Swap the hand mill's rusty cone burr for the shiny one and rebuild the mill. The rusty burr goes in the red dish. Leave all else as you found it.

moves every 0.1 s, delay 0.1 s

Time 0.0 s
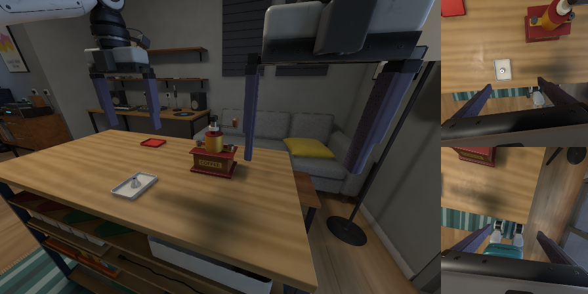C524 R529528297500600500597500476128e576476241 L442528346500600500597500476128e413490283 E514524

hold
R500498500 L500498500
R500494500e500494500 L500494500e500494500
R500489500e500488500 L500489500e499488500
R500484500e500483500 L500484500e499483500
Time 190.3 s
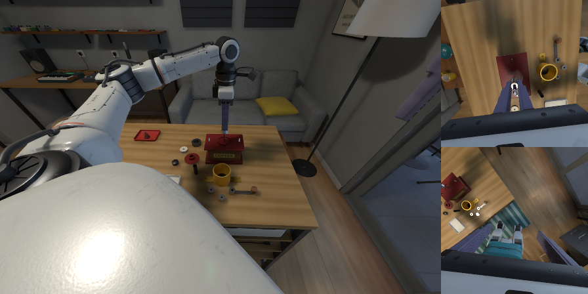C542 R563520274500600500569500427128e572470201 L504589375500600500499500400017e437535345 E547542

L500523500
L500519500500500500515
L500511500
hold
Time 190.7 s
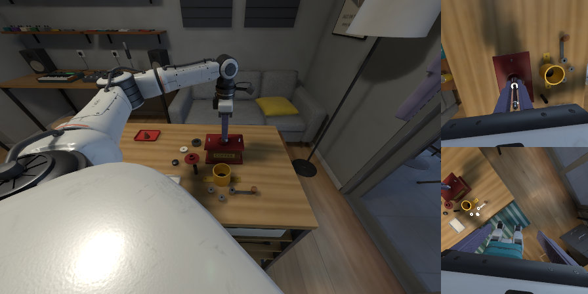C542 R563520274500600500569500427128e572470201 L504599375500600500499500400017e436537344 E547542

hold
L500501500
hold
hold
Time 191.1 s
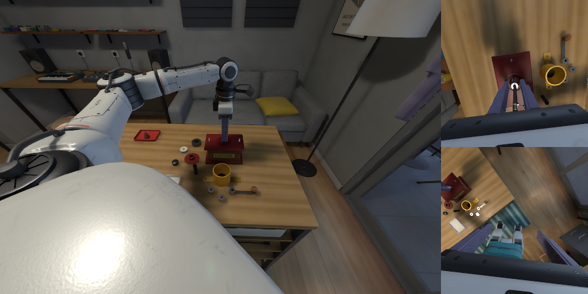C542 R563520274500600500569500427128e572470201 L504599375500600500499500400032e436538344 E547542

hold
L500491500e500494499
L500482500
L500473500
L500467500
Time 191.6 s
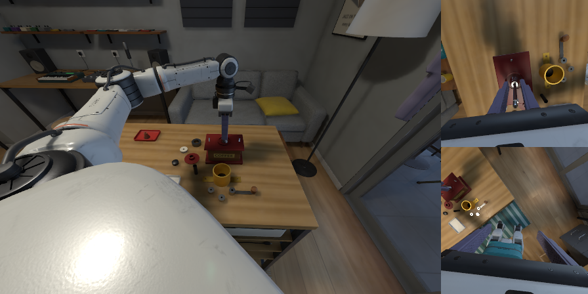C542 R563520274500600500569500427128e572470201 L504594375500600500499500400032e437535345 E547542

L500464500
L500464500
L500464500
L498468501500500500506
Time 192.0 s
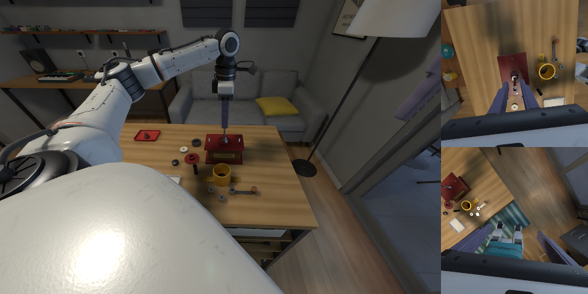C542 R563520274500600500569500427128e572470201 L504578376500600500499500400032e439530345 E547542

L487485508
L474506515500500500513
L466525520e475507494
L464537521500500500508e472508492
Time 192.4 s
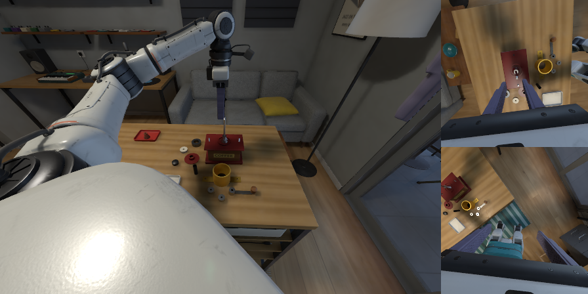C542 R563520274500600500569500427128e572470201 L497575380500600500499500400045e433531343 E547542

L463542522e474512492
L463542522501500500507
L463542522
L465542521500500500504
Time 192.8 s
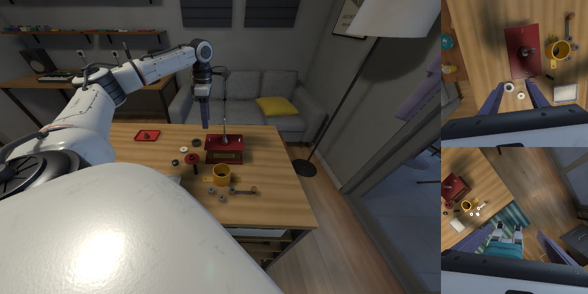C542 R563520274500600500569500428128e572470201 L480593389500600500499500400060e423536340 E547542

L470542517
L478540513
L488534507
L497528502
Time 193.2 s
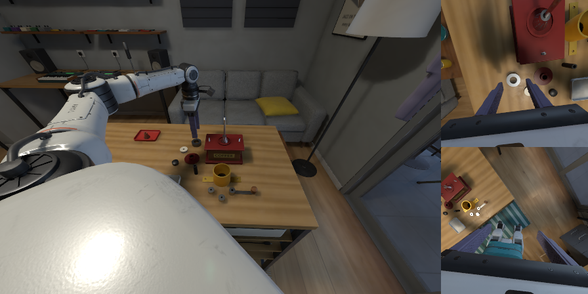C542 R563520274500600500569500427128e572470201 L469611396500600499499499400064e421540338 E547542

L501521500
L501514500
L500507500
hold
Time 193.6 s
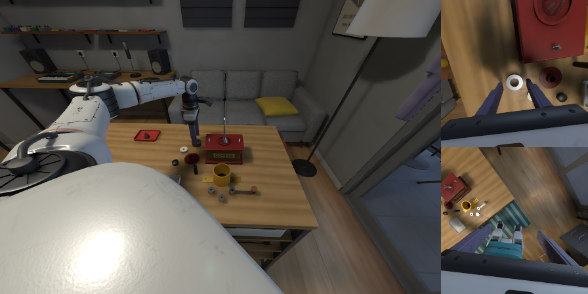C542 R563520274500600500569500427128e572470201 L468619396500600500499500400064e421541339 E547542

hold
hold
hold
L500505500
L500510500
